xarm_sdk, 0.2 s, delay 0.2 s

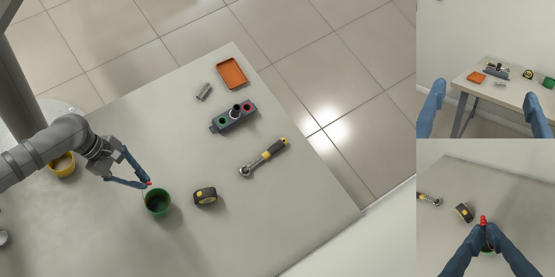R 639 -285 227, 73 -4 -68, -5 -100 1, 3. L 423 422 150, 88 -47 -7, -46 -88 11, 124. Camera 807 -657 1495, -3 40 -92, 95 30 10
right.set_servo_cartesian([638.7, -284.6, 227.4, 179.5, -47.3, -2.6])
right.set_gripper_position(21)
left.set_servo_cartesian([422.7, 421.9, 149.6, 121.5, -82.3, 30.6])
left.set_gripper_position(850)

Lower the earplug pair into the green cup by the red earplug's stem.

right.set_servo_cartesian([670.5, -246.6, 177.6, 179.6, -42.9, -2.7])
right.set_gripper_position(0)
